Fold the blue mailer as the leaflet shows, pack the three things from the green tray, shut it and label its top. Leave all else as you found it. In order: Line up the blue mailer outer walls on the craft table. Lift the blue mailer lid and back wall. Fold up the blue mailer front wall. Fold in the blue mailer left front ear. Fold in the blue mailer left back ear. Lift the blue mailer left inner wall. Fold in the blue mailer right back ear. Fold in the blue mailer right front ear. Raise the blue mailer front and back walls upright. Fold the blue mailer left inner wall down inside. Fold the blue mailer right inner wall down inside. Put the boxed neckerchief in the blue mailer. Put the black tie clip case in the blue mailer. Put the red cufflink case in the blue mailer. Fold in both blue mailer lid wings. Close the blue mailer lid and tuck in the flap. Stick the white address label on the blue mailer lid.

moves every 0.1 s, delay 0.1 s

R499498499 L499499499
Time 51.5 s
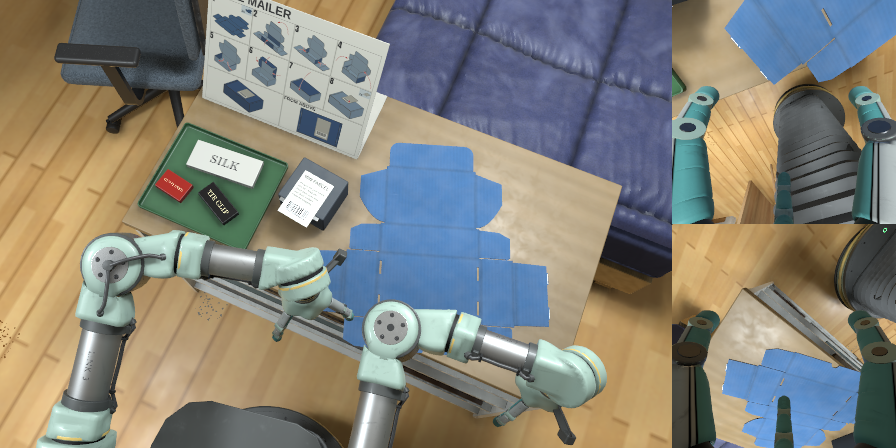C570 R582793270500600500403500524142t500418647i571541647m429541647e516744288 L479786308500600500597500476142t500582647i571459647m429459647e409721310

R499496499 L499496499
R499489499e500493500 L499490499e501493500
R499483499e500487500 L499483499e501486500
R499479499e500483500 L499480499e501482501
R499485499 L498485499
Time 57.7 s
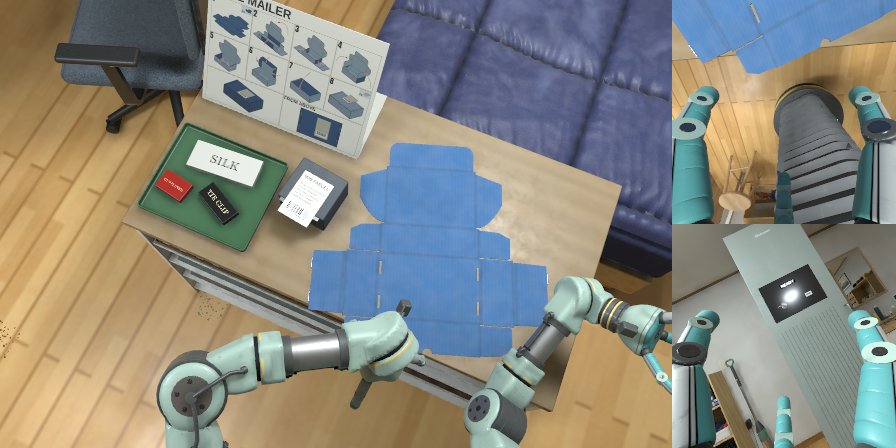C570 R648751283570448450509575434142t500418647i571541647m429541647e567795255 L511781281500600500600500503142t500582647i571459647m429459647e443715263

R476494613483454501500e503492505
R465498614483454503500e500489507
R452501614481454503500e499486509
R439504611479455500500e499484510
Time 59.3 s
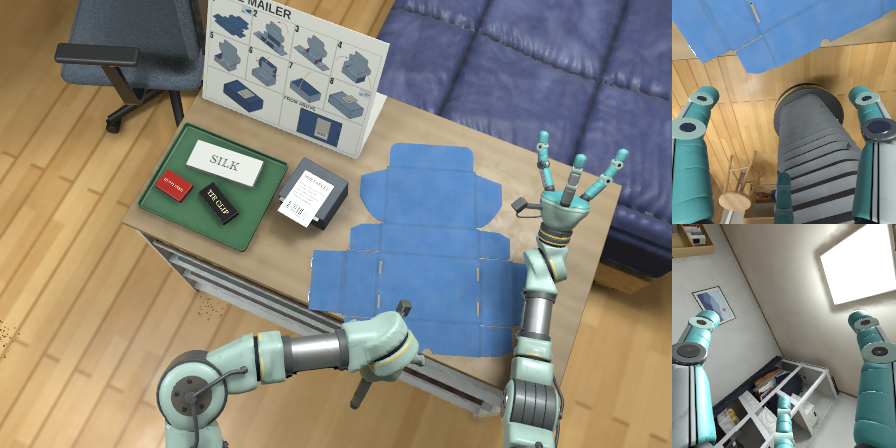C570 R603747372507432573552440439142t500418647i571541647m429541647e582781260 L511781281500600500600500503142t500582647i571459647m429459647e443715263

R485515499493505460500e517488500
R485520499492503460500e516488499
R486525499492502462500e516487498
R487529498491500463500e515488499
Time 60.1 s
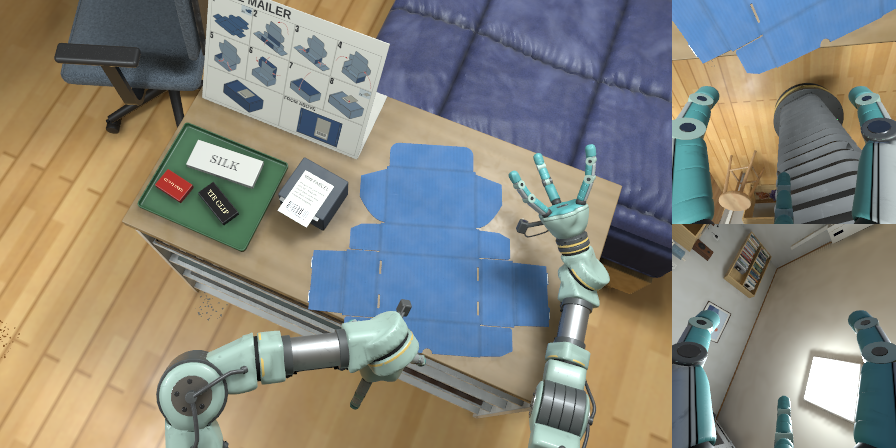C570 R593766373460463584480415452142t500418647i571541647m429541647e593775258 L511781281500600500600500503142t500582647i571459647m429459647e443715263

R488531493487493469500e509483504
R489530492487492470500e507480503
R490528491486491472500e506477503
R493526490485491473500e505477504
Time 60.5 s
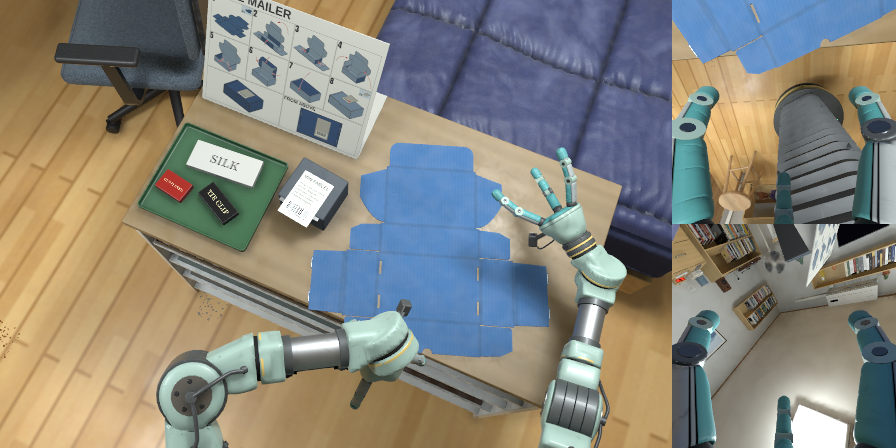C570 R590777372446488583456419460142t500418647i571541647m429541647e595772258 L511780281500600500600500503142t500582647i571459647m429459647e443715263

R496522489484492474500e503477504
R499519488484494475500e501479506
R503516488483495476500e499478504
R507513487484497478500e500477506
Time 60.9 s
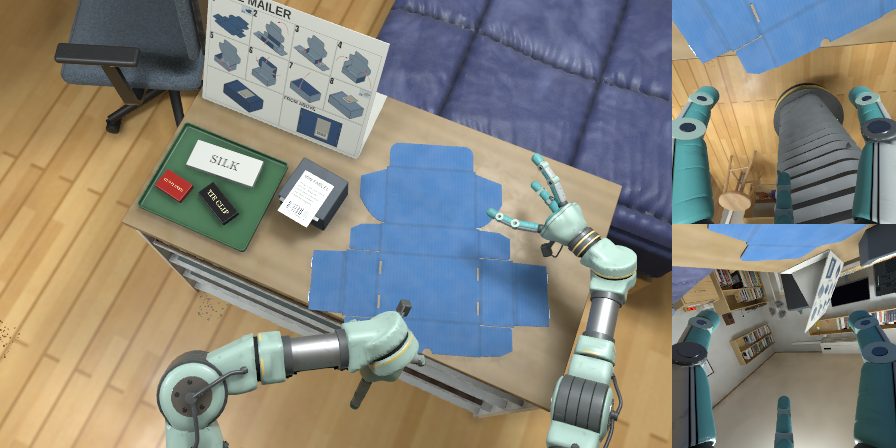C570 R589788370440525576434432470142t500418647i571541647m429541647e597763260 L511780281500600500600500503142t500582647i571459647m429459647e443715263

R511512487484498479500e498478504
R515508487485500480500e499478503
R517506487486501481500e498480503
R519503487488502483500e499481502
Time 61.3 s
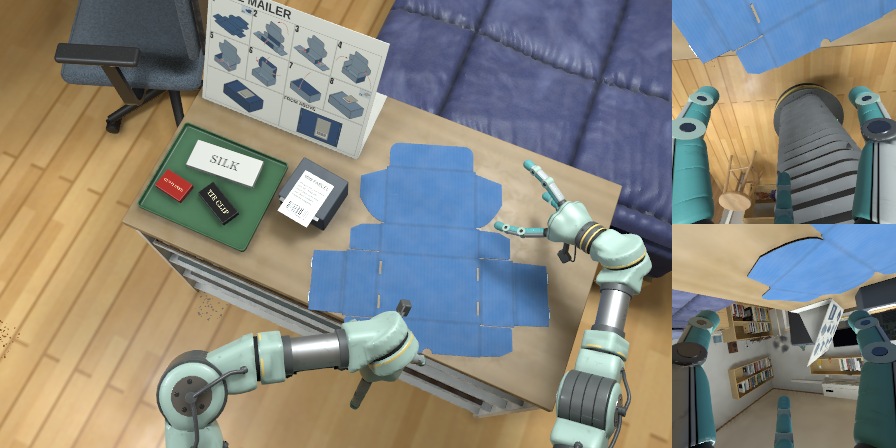C570 R593793367446549569421443478142t500418647i571541647m429541647e597758261 L511781281500600500600500503142t500582647i571459647m429459647e443715263

R519501487489503485500e498484502
R519500488491503486500e498487501
R517499488492503488500e498489502
R515499489493503489500e497491502
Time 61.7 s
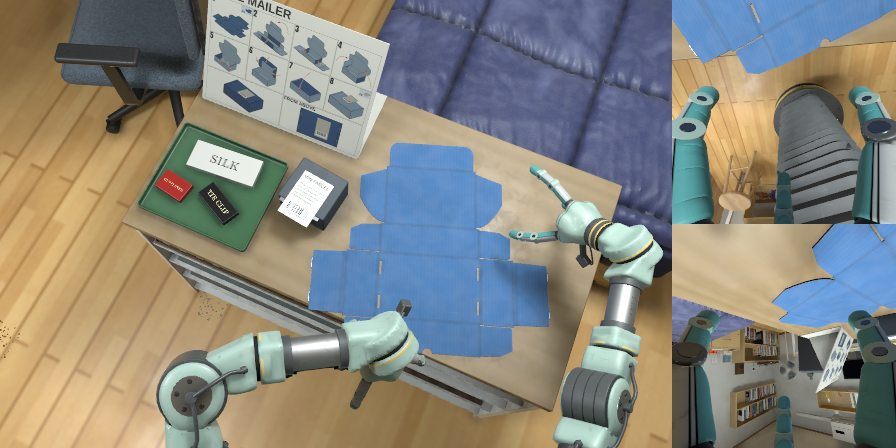C570 R601795364459567562411457488142t500418647i571541647m429541647e598752261 L511781281500600500600500503142t500582647i571459647m429459647e443715263

R513497490494503491500
R510497491496503493500
R507497492497502495500
hold
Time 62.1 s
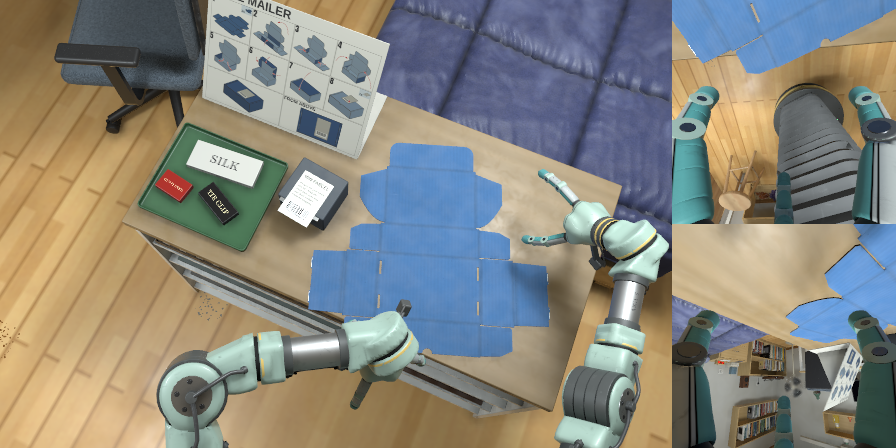C570 R607796362469575558406466494142t500418647i571541647m429541647e598750261 L511781281500600500600500503142t500582647i571459647m429459647e443715263

hold
hold
hold
R498497496
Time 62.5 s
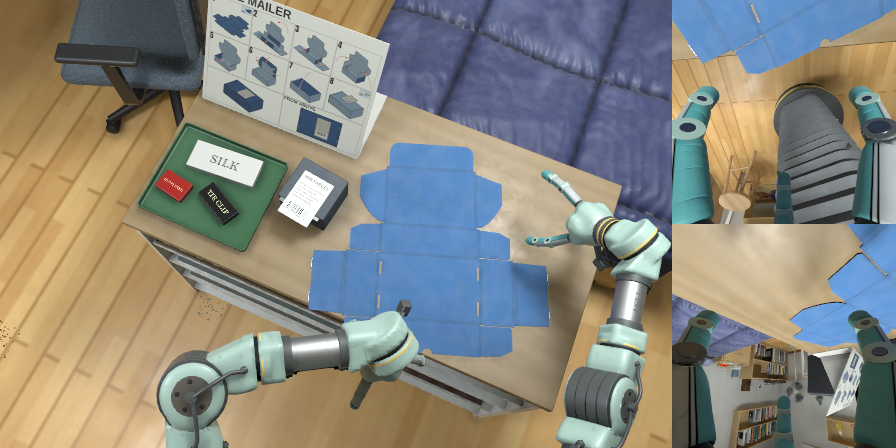C570 R608796361471577557405469495142t500418647i571541647m429541647e599750261 L511781281500600500600500503142t500582647i571459647m429459647e443715263

hold
L500499499
L502499499500501498500
Re499502501 L505499500499502496500
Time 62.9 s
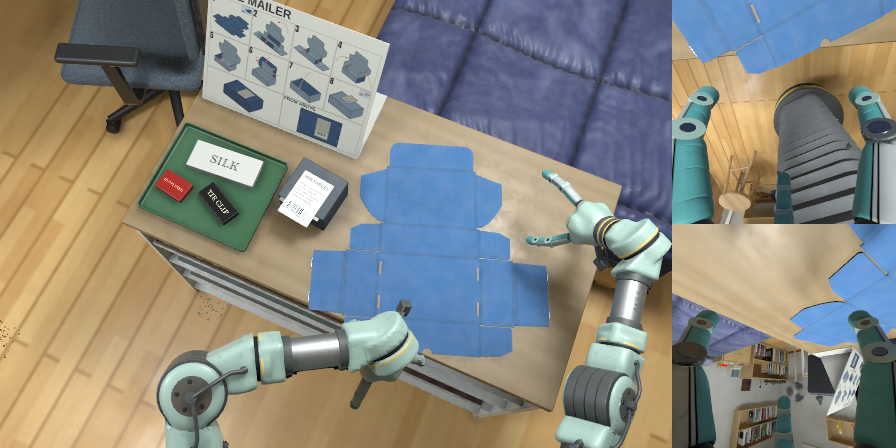C570 R609795361471577557405469495142t500418647i571541647m429541647e598748262 L511781281500600500600500503142t500582647i571459647m429459647e443715263

L508499501498503494500e500506502
L511499503498504492500e500506502
Re500503500 L515499504498504489500e499508503
L518499506498505486500e496510503
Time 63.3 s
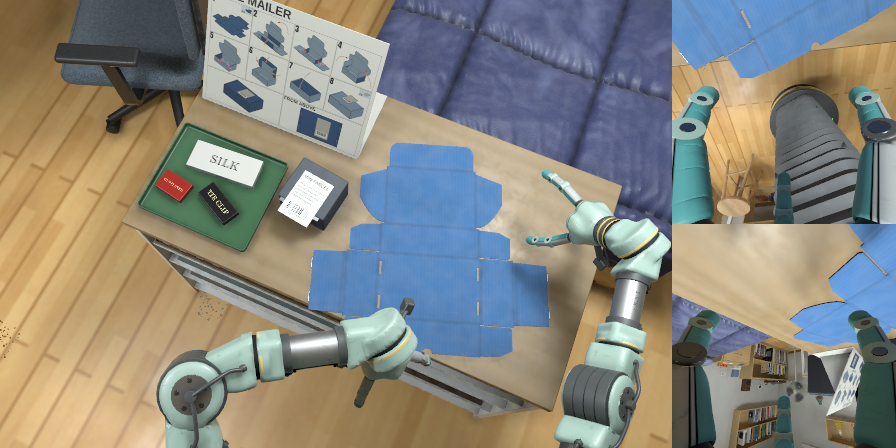C570 R609795361471577557405469495142t500418647i571541647m429541647e597748262 L514781281506600498600494500142t500582647i571459647m429459647e443716263

Re501504499 L521497508497506484500e497513504
L524495510498506481500e496515504
Re500503501 L526493513498506479500e496517504
L528490516500505476500e495520505
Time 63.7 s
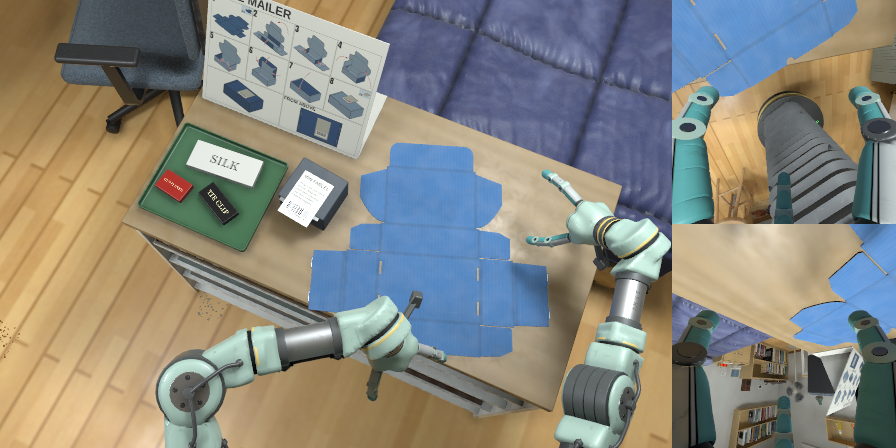C570 R609795361471577557405469495142t500418647i571541647m429541647e597748262 L522780284522597494597477494142t500582647i571459647m429459647e442720264

Re501504499 L529487521501504474500e494520504
L529484525502503472500e493522504
Re500504500 L528480531504501470500e494523504
L525477538506499468500e492526503
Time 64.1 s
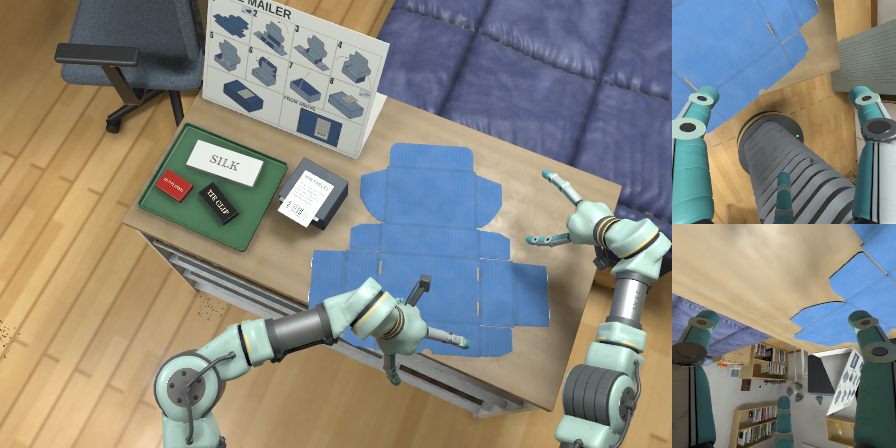C570 R609795361471577557405469495142t500418647i571541647m429541647e597748262 L533776291549587492586450489142t500582647i571459647m429459647e440726265

Re501504499 L520473545508496467500e492526503
L513470553510492467500e493527503
Re501505499 L506468560512488467500e493528502
L500468566514485468500e494529501
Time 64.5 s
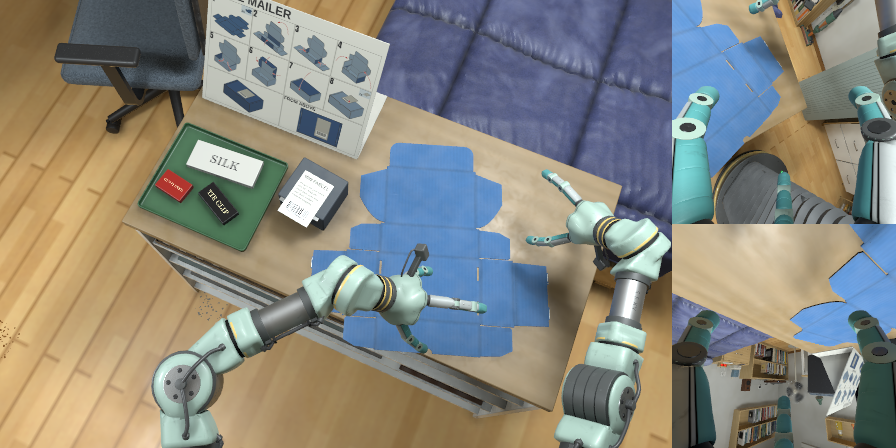C570 R609795361472577557405469495142t500418647i571541647m429541647e597748262 L541768306577563500563423486142t500582647i571459647m429459647e437733266

R497498495e501504499 L494469569516482469500e499530501
L493471568517479472500e505531502
L495475564518477475500e512531503
L501479558518476478500e522530503
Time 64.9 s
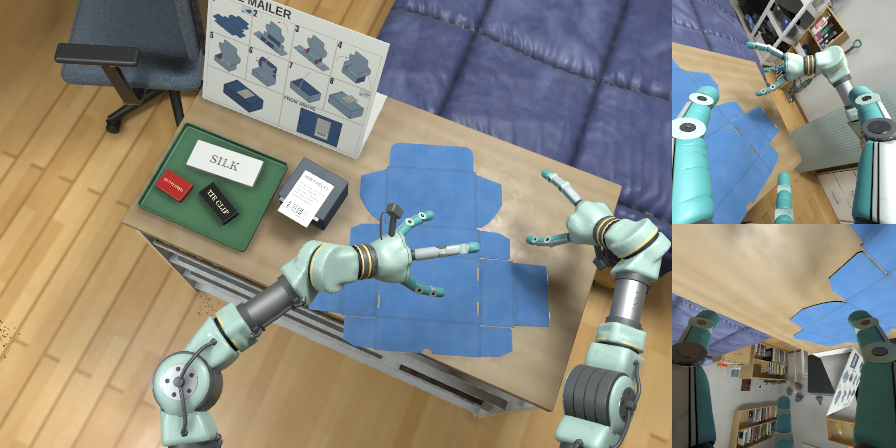C570 R608795361472577557405469495142t500418647i571541647m429541647e598749262 L541756330592530525535408480142t500582647i571459647m429459647e435742266

Re498501501 L505484552517475482500e531527501
L508492547515473486500e538527501
L506500542512471490500e541527500
L503508538508469493500e544528499
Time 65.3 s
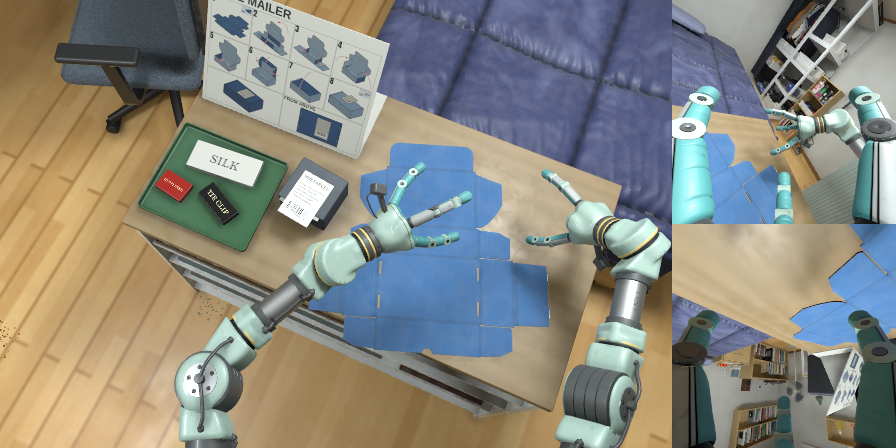C570 R609796361471577557405469495142t500418647i571541647m429541647e598749262 L542750352582500557521407469142t500582647i571459647m429459647e446753267

L498515534504468496500e545526496
L494519529499467498500e545522494
L491519522493468499500e543516493
Re500503500 L489515515489470498500e540508493
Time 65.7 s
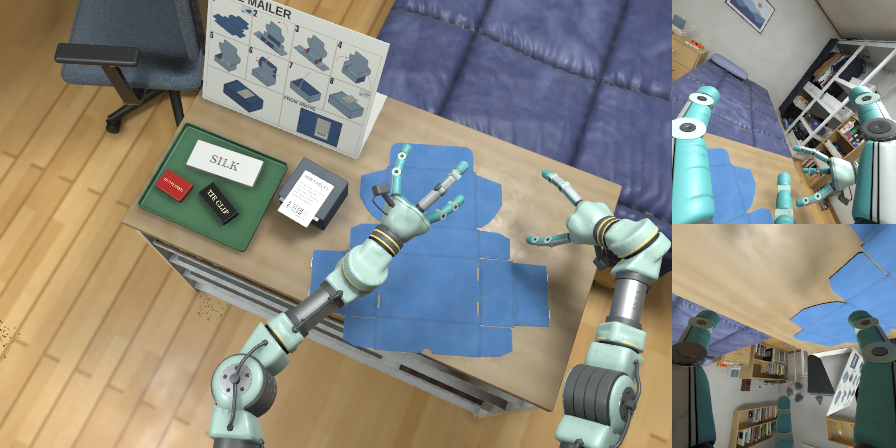C570 R609795361471577557405469495142t500418647i571541647m429541647e597748262 L540755366555494583528407474142t500582647i571459647m429459647e459760266

L488510507485473496500
L488506501482475495500
L486508497478477494500
L483513494476480495500
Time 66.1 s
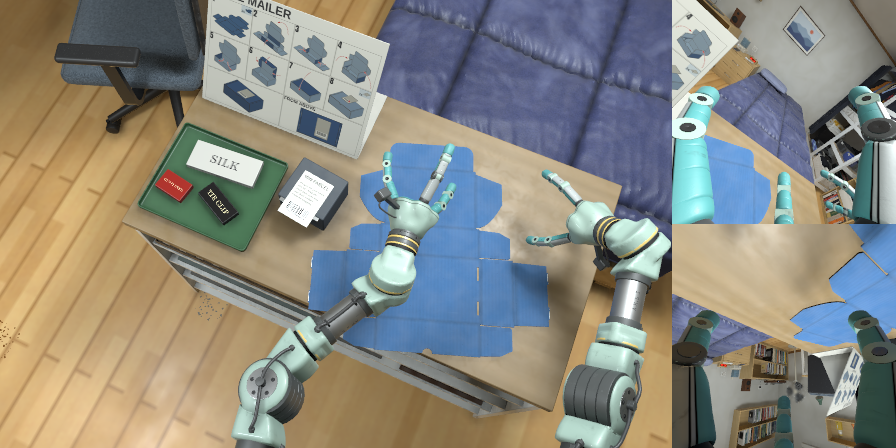C570 R609796361471577557405468495142t500418647i571541647m429541647e598748262 L536760370530505595529404496142t500582647i571459647m429459647e467760265

L478522494473484496500
L473529495472488496500e510488500
L470533496472491495500e504488501
Re500503500 L469534496473494494500e499487501
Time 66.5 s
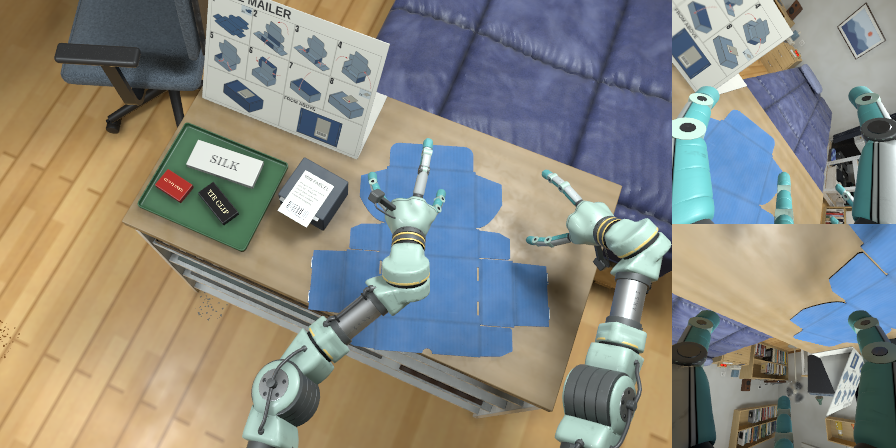C570 R609795361471577557405468495142t500418647i571541647m429541647e597748262 L529767369511533594521407530142t500582647i571459647m429459647e472757264

L470532496475496493500
L473529494476498492500
L477525492478500491500
L480521490480501490500
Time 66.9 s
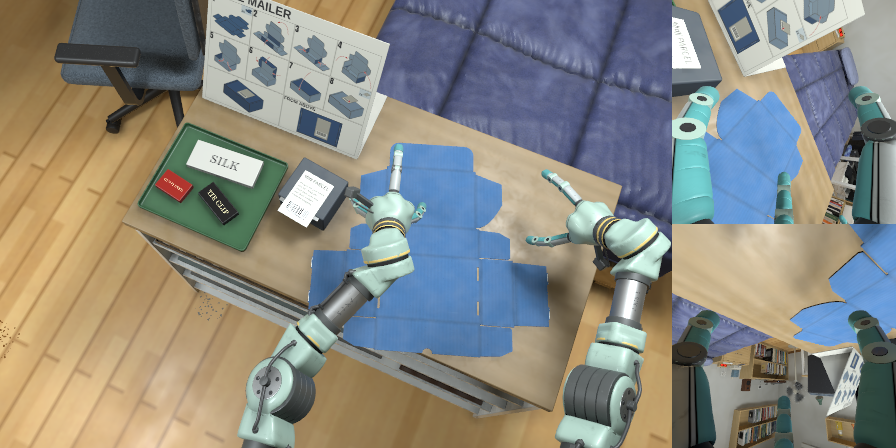C570 R609795361471577557405469495142t500418647i571541647m429541647e598749262 L519780368510559580511419558142t500582647i571459647m429459647e470754265

L483517489482501489500e495493503
Re499503500 L487514488484502489500e496492502
L490510489485502489500e497490500
L492507489487502490500
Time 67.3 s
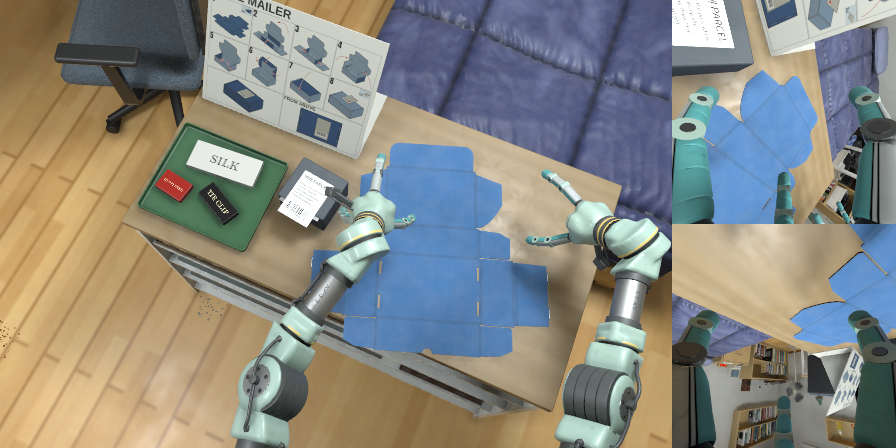C570 R608795362471577557405469495142t500418647i571541647m429541647e597748262 L514787365519573565503433574142t500582647i571459647m429459647e466753266

L494504489489502490500
L495502489491502491500
L495502490493502492500
L497500491494502493500
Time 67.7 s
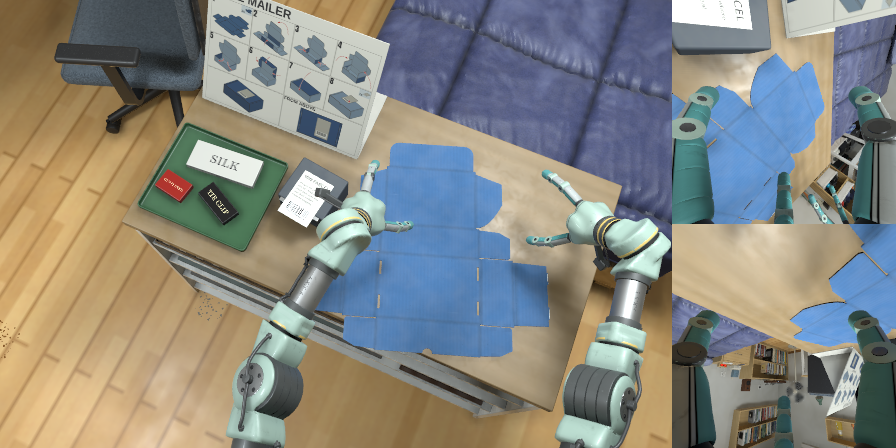C570 R609795361471577557405469495142t500418647i571541647m429541647e597748262 L512790362529579554498444583142t500582647i571459647m429459647e464751266

L498499492495502494500
L498498493496501495500
hold
L498498495499500498500
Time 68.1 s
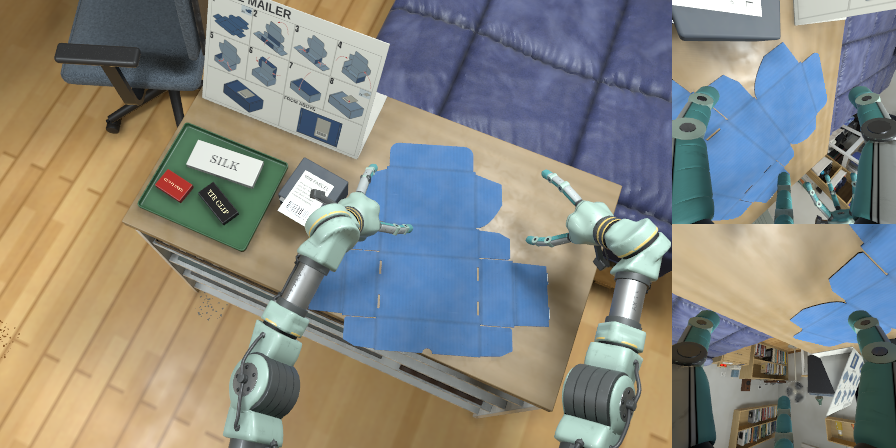C570 R609795361471577557405469495142t500418647i571541647m429541647e597748262 L512791360536580548495450586142t500582647i571459647m429459647e464751266

hold
hold
hold
hold
R497501494t500503500i498499500m502499500e506511495 L497502496t500497500i498501500m502501500
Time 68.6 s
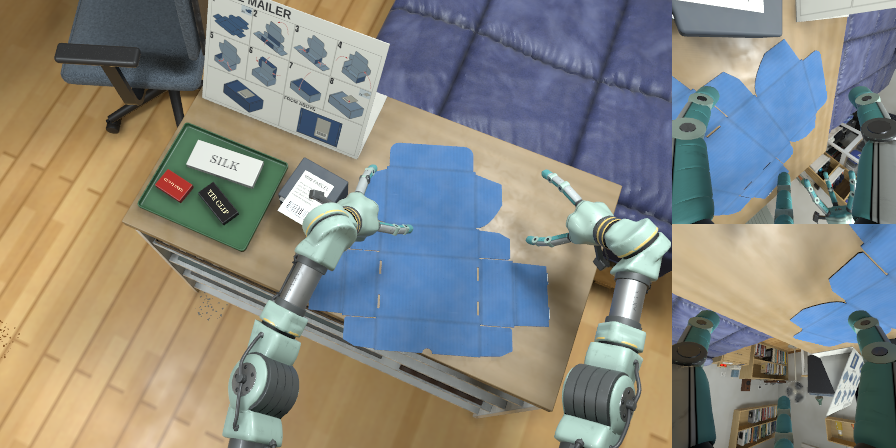C570 R609795361471577557405469495142t500418647i571541647m429541647e597748262 L512791360538580547495451587142t500582647i571459647m429459647e463751266

R496505493t500506502i493496503m507496503e510521492 L496506495t500494502i492504503m508504503
R495508491t500503500i498499500m502499500e513525491 L495509495t500497500i497501500m503501500e495505500
R495508492t500505501i493496502m507496502 L495509494t500495501i493504502m507504502
R495507492t500514503i481489504m519489504 L495509495t500486503i481511504m519511504
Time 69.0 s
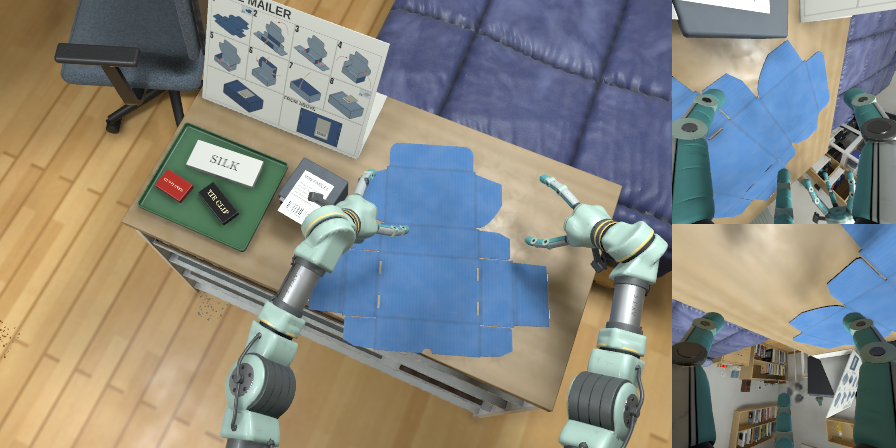C570 R608798360472577557405469495138t500423647i567538648m433538648e601754260 L511793360538580547495451587137t500577647i566461648m434461648e462753266

R495508492t500502499i499499498m501499498 L495510494t500498499i499501499m501501499
R495508493t500499498i503502497m497502497 L495510495t500501498i503499497m497499497
R495508494t500497497i506503496m494503496 L496510495t500503497i506497496m494497496
R496508494t500502499i500500498m500500498 L496509495t500498499i501500498m499500498
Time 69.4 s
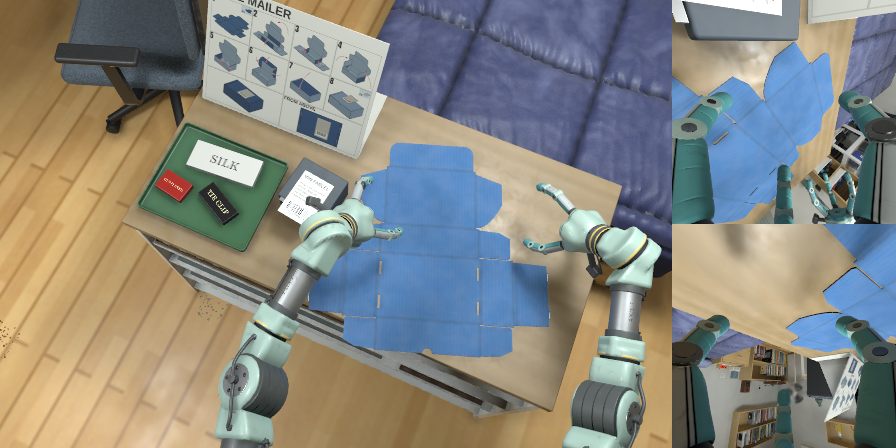C570 R607801359472577557405469495126t500428647i561535648m439535648e604760257 L510797359538580548495451587126t500573647i561465648m439465648e458756266

R496509493t500506500i497498500m503498500 L495510495t500494500i497501499m503501499
R496508493i496498500m504498500 L495509495t500494500i496502500m504502500
R495508494500500499500t500509501i491495502m509495502 L495509496t500492501i493504502m507504502
R495508495t500501500i498499500m502499500 L495509496t500499500i497502500m503502500
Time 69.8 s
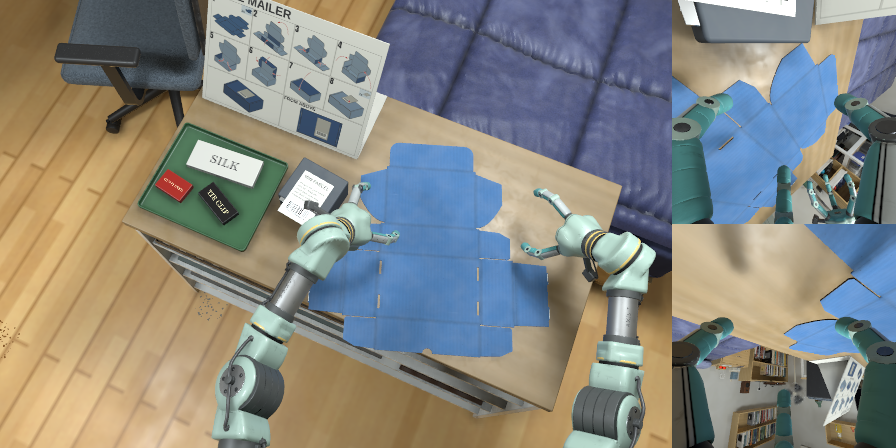C570 R606805358472577557405469495118t500433647i558534647m442534647e606763255 L509801358538580547495451587118t500566647i558466647m442466647e457759266

R496508494t500501499i497498499m503498499 L495510496t500499500i497502500m503502500
R496508494t500500499 L495510496i498501499m502501499
R496508494t500502500i497498500m503498500 L496509495t500497500i497502500m503502500
R496508494t500504500i496498500m504498500 L495509495t500496500i497502500m503502500
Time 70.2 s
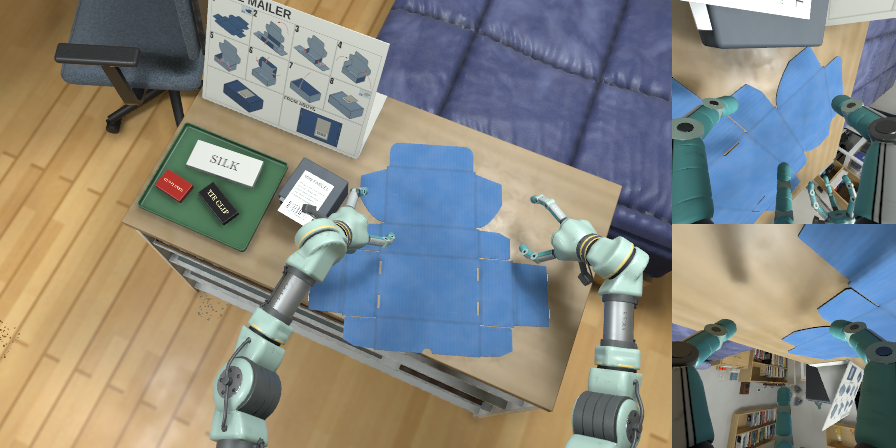C570 R605809356472577557405469495108t500436646i554531646m446531646e607768253 L508805358538580547495451587109t500564647i553469647m447469647e455762266

R496508495t500505500i495497500m505497500 L495509495t500496500i496502500m504502500
R496508495i496498500m504498500 L495510496t500497500i497502500m503502500
R496508495t500507500i495498500m505498500 L496509496t500493500i496502500m503502500
R496508495t500503500i496498500m504498500 L496509496t500497500i496502500m504502500
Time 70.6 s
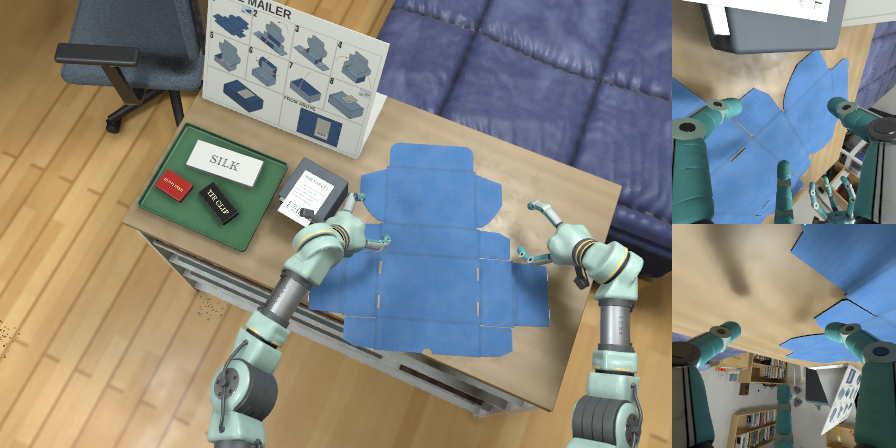C570 R604812355472577557405469495097t500442646i548528647m452528647e608770252 L506809357538580547495451587099t500558647i549471647m450471647e453765265

R496508494t500506500i496497500m504497500 L495509496t500494500i496502500m504502500
R495508494t500502500i496497500m504497500 L495509496t500498500i496502500m504502500
R496508495t500506500i496497500m504497500 L495509496t500494500i496502500m504502500
R496509495t500502500i496498500m504498500 L496509496t500493500i496503500m504502500
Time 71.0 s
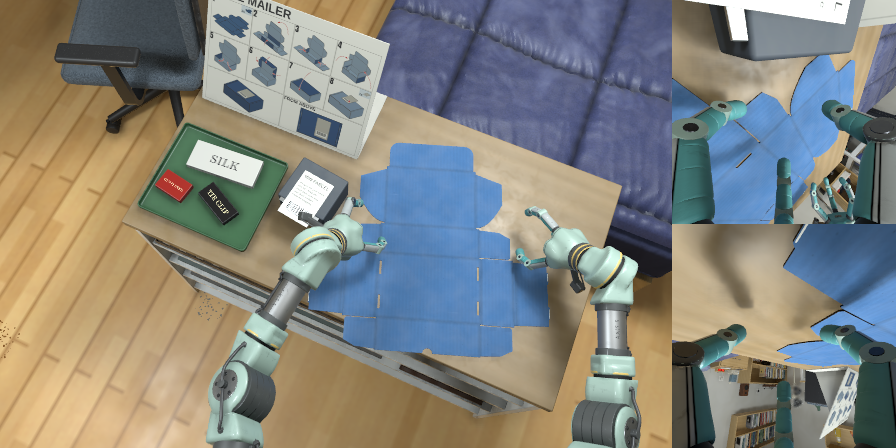C570 R603815354472577557405469495087t500447646i544525647m456525647e609772250 L505812357538580547495451587090t500554647i545474647m454474647e452767265

R496508495t500505500 L496509496t500498500i496503500m504502500
Rt500505500i494497500m506497500 L496506496t500499500
Rt500513498i485491497m515491497 L497502497t500491499i488507498m512507498
R499499498t500503500i497498500m503498500 Lt500497500i499500500m501501500
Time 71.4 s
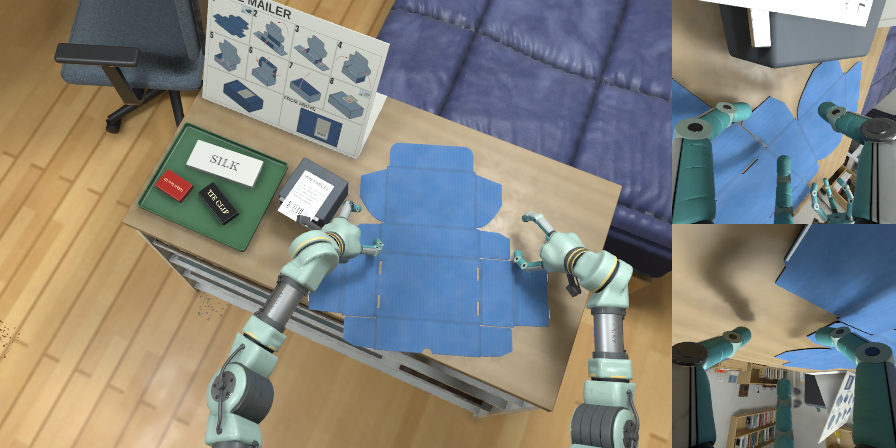C570 R602818353472577557405469495075t500453646i539522646m461522646e609775249 L504815356538580547495451587080t500549647i541477647m459476647e451769264

Rt500497501i505503501m495503501
Lt500503500
Rt500497500i505503500m495503500
hold
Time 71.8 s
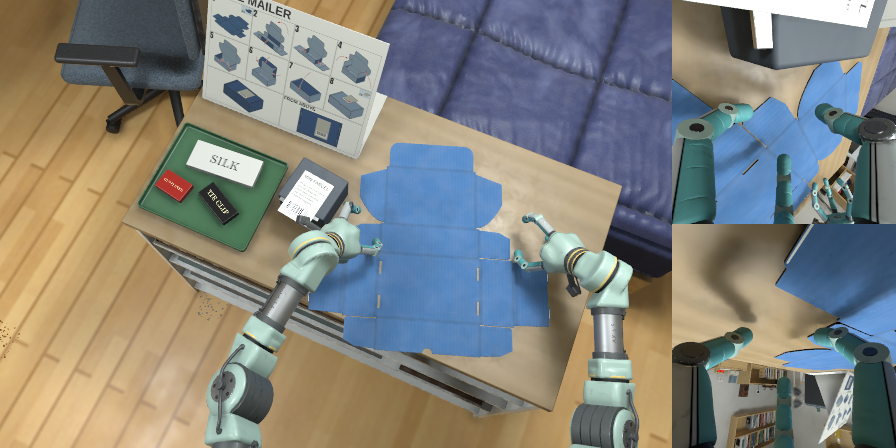C570 R602818353472577557405469495077t500453647i540523647m460523647e609775249 L504815356538580547495451587077t500547647i540477647m460477647e451769264

hold
R498496497 L499497496
R497496496 L498496495
R498496496
hold
